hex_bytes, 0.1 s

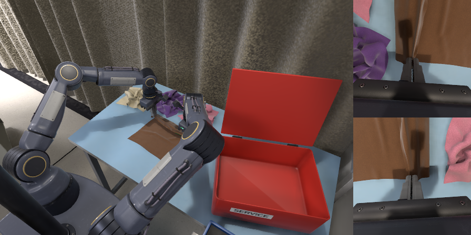R 53 808 677, -5 99 10, 62 -4 78, 1. L -116 809 814, 5 100 0, -63 3 -78, 2. Base. Camera 868, 0 72 70, 100 0 0

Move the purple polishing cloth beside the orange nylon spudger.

7FE7E2814800800800FFF7FC81D814800800800FFF800800800
